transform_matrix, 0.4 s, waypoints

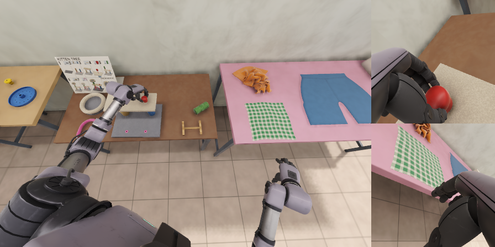R 470 -389 917, 16 -19 -97, 99 4 15, 96, tips 15 -12 123, 26 105 124, 5 106 125, -16 106 122, -40 102 103. L 519 519 915, 1 -7 -100, -100 0 -1, 32, tips 15 -23 124, 23 -70 125, 5 -69 125, -12 -43 55, -28 -40 51. Base. Head 28 67. Camera 212 28 1629, 35 19 -92, 47 -88 0
right matrix: -0.008 0.988 0.156 0.470 0.981 0.038 -0.192 -0.389 -0.196 0.152 -0.969 0.917; gripper: 0.096; thumb: 0.015 -0.012 0.123; index: 0.026 0.105 0.124; middle: 0.005 0.106 0.125; ring: -0.016 0.106 0.122; little: -0.040 0.102 0.103
left matrix: 0.002 -1.000 0.012 0.519 -0.997 -0.003 -0.071 0.519 0.071 -0.012 -0.997 0.915; gripper: 0.032; thumb: 0.015 -0.023 0.124; index: 0.023 -0.070 0.125; middle: 0.005 -0.069 0.125; ring: -0.012 -0.043 0.055; little: -0.028 -0.040 0.051
base: 0.000 0.000 0.000
head: 0.490 1.163

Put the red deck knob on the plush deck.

right matrix: -0.008 0.988 0.156 0.469 0.981 0.038 -0.192 -0.390 -0.196 0.152 -0.969 0.918
left matrix: 0.002 -1.000 0.010 0.518 -0.997 -0.003 -0.073 0.516 0.073 -0.010 -0.997 0.914; gripper: 0.017; thumb: 0.020 -0.061 0.109; index: 0.021 -0.050 0.119; middle: 0.005 -0.051 0.117; ring: -0.012 -0.043 0.056
